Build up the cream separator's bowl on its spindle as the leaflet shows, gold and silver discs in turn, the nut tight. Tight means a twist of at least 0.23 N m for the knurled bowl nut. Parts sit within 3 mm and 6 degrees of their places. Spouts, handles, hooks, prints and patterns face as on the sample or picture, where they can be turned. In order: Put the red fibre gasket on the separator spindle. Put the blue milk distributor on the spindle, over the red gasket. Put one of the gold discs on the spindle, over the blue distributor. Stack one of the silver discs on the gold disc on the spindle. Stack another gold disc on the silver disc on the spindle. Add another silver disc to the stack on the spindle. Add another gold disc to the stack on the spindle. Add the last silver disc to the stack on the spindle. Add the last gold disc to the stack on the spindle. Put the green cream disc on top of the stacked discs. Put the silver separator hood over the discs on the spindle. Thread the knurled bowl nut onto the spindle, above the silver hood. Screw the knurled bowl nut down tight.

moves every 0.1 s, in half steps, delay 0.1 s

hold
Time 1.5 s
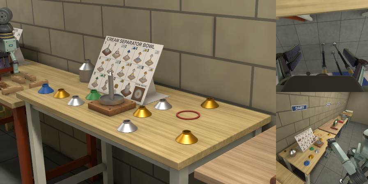C518 R354611695500600500563500422120e268569677

R500498500
R500492500e500492500
R500490500e500488500
hold
R500500500
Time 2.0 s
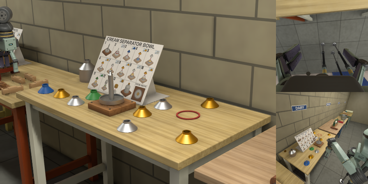C518 R354609695500600500563500422120e268568677

hold
hold
hold
Re500512508
Re503526518
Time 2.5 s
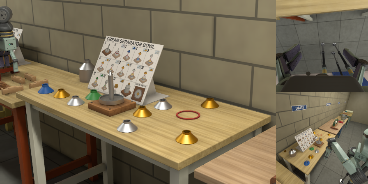C518 R354609695500600500563500422120e268568677

Re503526518
hold
hold
hold
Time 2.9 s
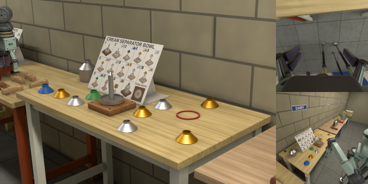C518 R354610695500600500563500422120e268572680

B502498500
B506493500
B511488500
B517482500
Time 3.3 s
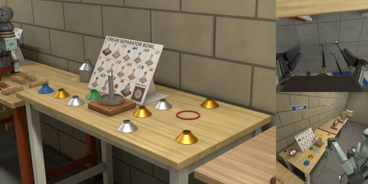C518 R356609695500600500563500422120e270572680

B522476500
B526471500
B530467500
B533464500
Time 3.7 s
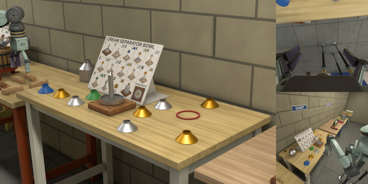C518 R370609693500600500562500422120e282572678

B536461500
B537459499
B540456499
B540456500
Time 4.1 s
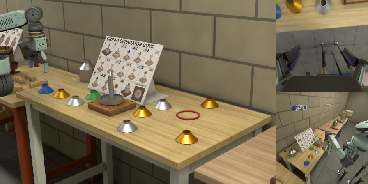C518 R393609689500600500562500422120e304572675

B541456500
B540457500
B539458500
B535461500
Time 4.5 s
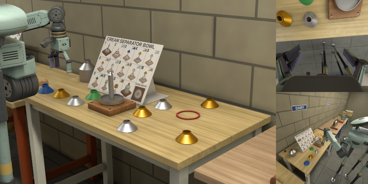C518 R418610685500600500562500422120e329572671

B533463499
B530466499
B527471500
B523476500
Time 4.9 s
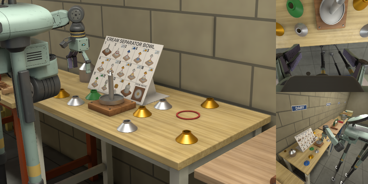C518 R438610682500600500562500422120e349572667

B518481500
B512486500
B507492500
hold
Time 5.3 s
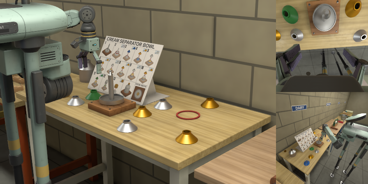C518 R448610680500600500562500422120e361572666

hold
hold
hold
hold
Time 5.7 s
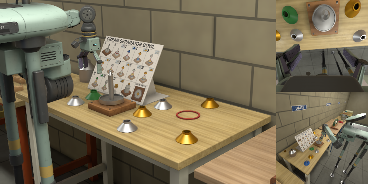C518 R448609681500600500562500422120e362572666

R526500493502490498460
R553498486504478496460
R579496479508470496460e555468532
R591496476508466494460e570478545
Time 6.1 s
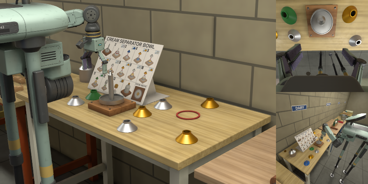C518 R455609679502600502570500429112e365569667

R597498474510466494460e584488555
R601496474510466494460e596492556
R605496470510464494465e608490552
R603494472512466494500e614490545
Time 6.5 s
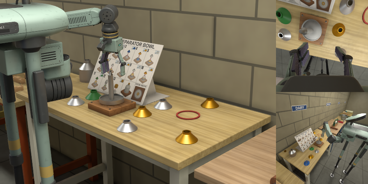C518 R476608673504599510585502448077e383565678

R605492470512468496500e626492539
R605494470512470496500e627488525
R603494472512472496500e627488513
R605492472514474495500e632488503
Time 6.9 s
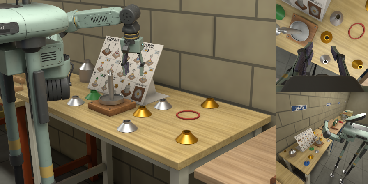C518 R497607667503598519595503469056e408562685

R605494472514478497500e628484491
R607496472514478497500e631496485
R607496474514480497500e627498475
R605502476514482499500e619494463
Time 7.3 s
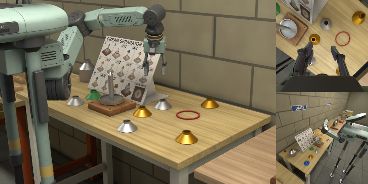C518 R519606661500596528599504486056e436560684

R603510480516484499500e610492453
R601522482516486499500
R594542490516488499500
R582564501516490499500
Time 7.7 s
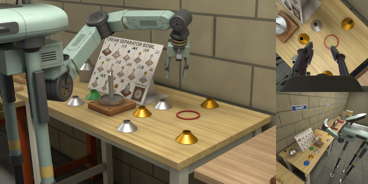C518 R541609657495592538600506498056e460559675

R557584512516492501500
R535600521516494501500
R517606525516496501500
R509604526516498501500
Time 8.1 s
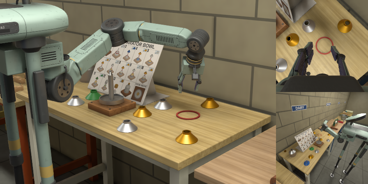C518 R552627659491587548600507505056e475566669

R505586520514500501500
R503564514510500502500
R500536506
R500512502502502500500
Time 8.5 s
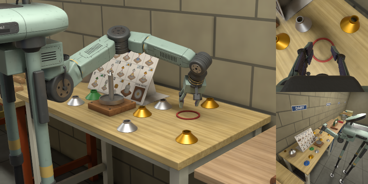C518 R553643662489582556599508507056e480574669

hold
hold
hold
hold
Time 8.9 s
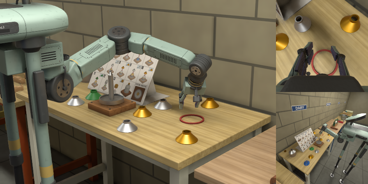C518 R553644662490582556600508506056e480575669

R503498484
R507498468
R510500452
R512500445
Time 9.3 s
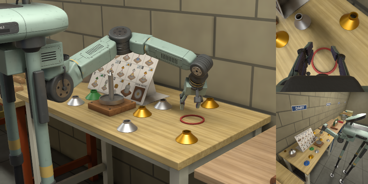C518 R554643658490582556599508506056e482575667

R510500450
R508500462
R503500480
R502500494
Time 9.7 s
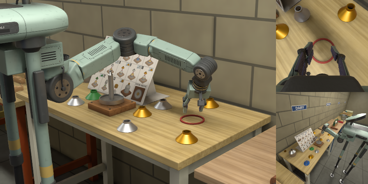C518 R556643649490582556600508506056e487575663

hold
hold
R498516508
R499532516500498500500
R499542518
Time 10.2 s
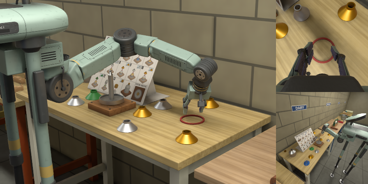C518 R555645649490582556599508506056e487576662

R500538512
R498528504
R500516500500500500512
R500508500
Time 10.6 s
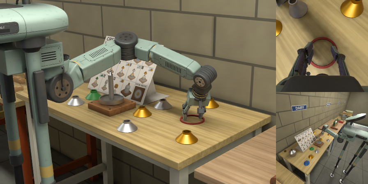C518 R555652651489582556599508507056e488580664

R500506500500500500519
hold
R498504498
R500502500
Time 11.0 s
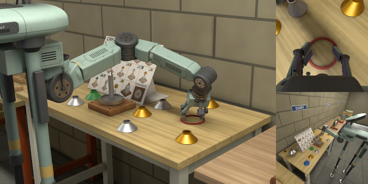C518 R555653651489582556599508507073e488580664

R500498500
R500490500
R500480500
R500470502
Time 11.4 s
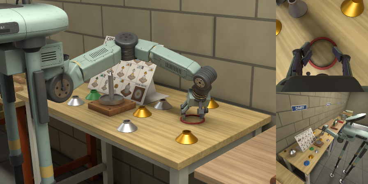C518 R555652651489582556599508507072e488580664

R500466502
R500478500
hold
R500500500
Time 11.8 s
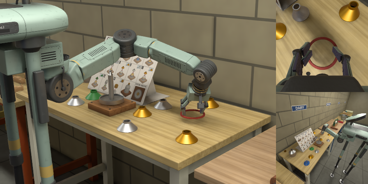C518 R555647651489582556599508507072e487577663

hold
R500494500
R500470504
R500442510
R497414522
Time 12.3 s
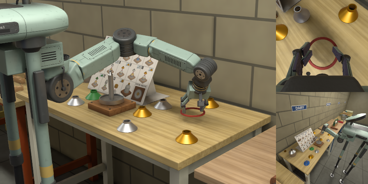C518 R555643652489582556599508507072e486576663

R495404532
R492400548
R489404561
R485412569
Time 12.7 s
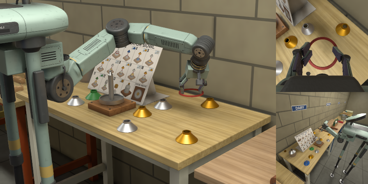C518 R554623660490582556599508507072e480566664

R479418575
R471422581
R464430586
R456438586e439482531
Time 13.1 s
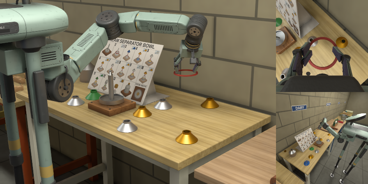C518 R549606676489582556599508507072e471558668

R445448582e438500541
R429456579e426502543
R417466572
R406478556
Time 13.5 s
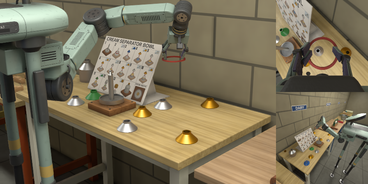C518 R536596693490582556599508506072e457557675

R396488542500500500500
R389498527500500500500
R387506515
R384512503
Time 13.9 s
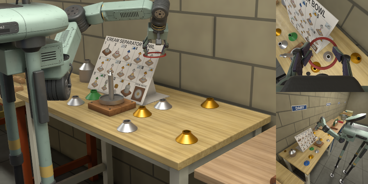C518 R515593701491582556600507506072e435553680

R388516495
R389520487e394514500
R391524480e400526500
R397524476e408536502
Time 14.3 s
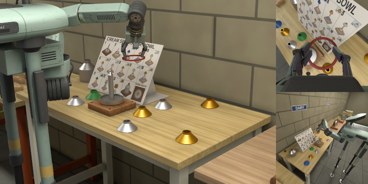C518 R491597699491582557600507506072e411554681

R407522476e420548507
R423524477e434544505
R437526481e444528494
R455538486e455510486
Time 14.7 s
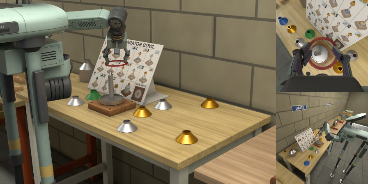C518 R473601694491582557600507506072e393563682

R472554491e470510491
R488570498
R496584504
R500596506
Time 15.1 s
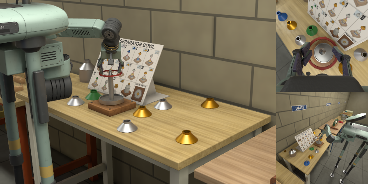C518 R468614693490582556599508506072e386566680

R500604506
R500590504
R500570502
R500536500
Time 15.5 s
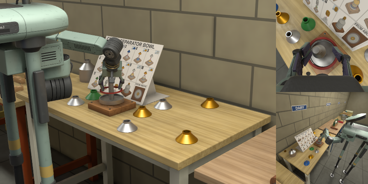C518 R468633694490582556599508506072e387573684

hold
R500500500
hold
hold
R500506500
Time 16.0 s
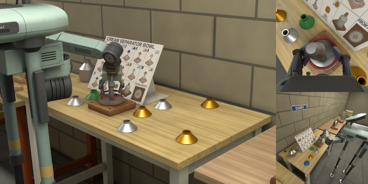C518 R468636694490582556599508506072e387575685

R502512498
R502516498
R500512500
R498512500e500512504
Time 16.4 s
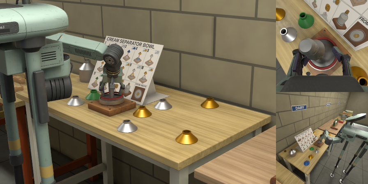C518 R468639694490582556599508506072e388576685

R500512500
R502510500
R500508500
R500508500
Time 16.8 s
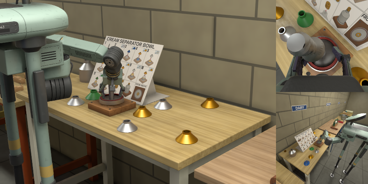C518 R468641694490582556599508506072e388577686

R500506500500500500490
R500500500500500500490
R500496500500500500490
R500498500500500500487
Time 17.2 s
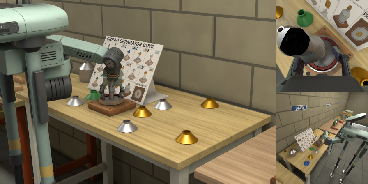C518 R468642694490582556599508506066e388578686

R500500500
hold
hold
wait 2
R502474500
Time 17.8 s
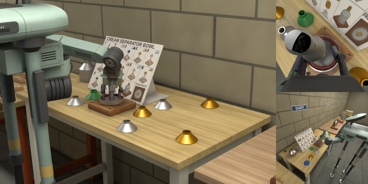C518 R468641694489582556599508506058e389578686

R502444500
R500416500
R498400502
R500390502e491464480
